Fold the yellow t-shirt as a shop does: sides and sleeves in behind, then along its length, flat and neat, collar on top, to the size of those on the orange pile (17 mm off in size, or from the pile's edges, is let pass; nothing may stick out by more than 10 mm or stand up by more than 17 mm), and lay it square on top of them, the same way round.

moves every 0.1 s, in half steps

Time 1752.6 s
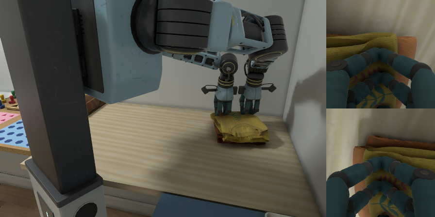C523 R588604481499598521503521402000t519496629i519505630m481504630r481495630e565521402 L560604479499598521497479598000t518503630i519494630m481496630r481505630e486529470

R497498486 L496498487
R497500486 L496500484
R496498484 L496498484
R496500484 L496500484
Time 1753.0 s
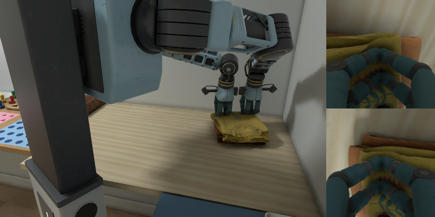C523 R588604479499598521503521402000t519496629i519505630m481504630r481495630e567520400 L560604477499598521497479598000t518503630i519494630m481496630r481505630e486529470

R497498483 L496498484
R497500486 L496500487
R499498487 L496500487
R497500491 L496500490
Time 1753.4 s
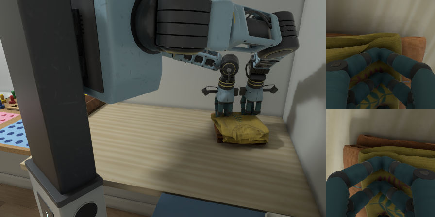C523 R588604477499598521503521402000t519496629i519505630m481504630r481495630e568519398 L560604474499598521497479598000t518503630i519494630m481496630r481505630e486529470

R497498491
L496498496
hold
hold
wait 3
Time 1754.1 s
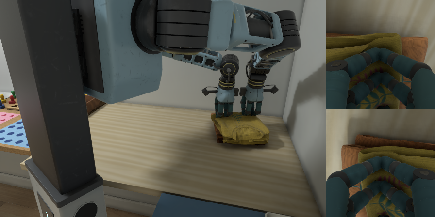C523 R588604476499598521503521402000t519496629i519505630m481504630r481495630e569518397 L560604474499598521497479598000t518503630i519494630m481496630r481505630e486529470

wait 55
R497498497 L496498496
R497498494 L497498494
R497496491 L497496491
R497496489 L496496490
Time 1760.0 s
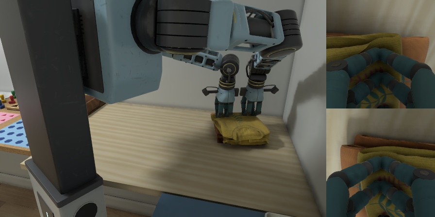C523 R588604475499598521503521402000t519496629i519505630m481504630r481495630e569518396 L560604473499598521497479598000t518503630i519494630m481496630r481505630e486529470

R496496487 L494496489
R496498487 L494498489
R494498489 L496498487
R497498489 L496500487
